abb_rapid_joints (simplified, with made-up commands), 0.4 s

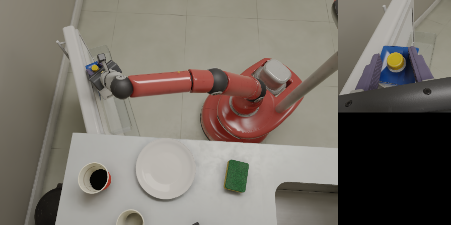R joints 19 37 -16 43 -41 67 62, 602 -454 240, 5 -86 -50, -100 -6 0, 44. Torso joints 191. Camera 704 112 1120, -21 -25 -95, -75 66 -1
MoveAbsJ [19.4,37.5,-16.5,43.3,-41.0,67.0,62.4], v10, fine, tool0;
g_MoveTo 43.9;
Set_torso [190.6];

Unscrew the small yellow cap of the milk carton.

MoveAbsJ [19.4,41.7,-17.5,35.8,-40.8,73.3,63.2], v80, fine, tool0;
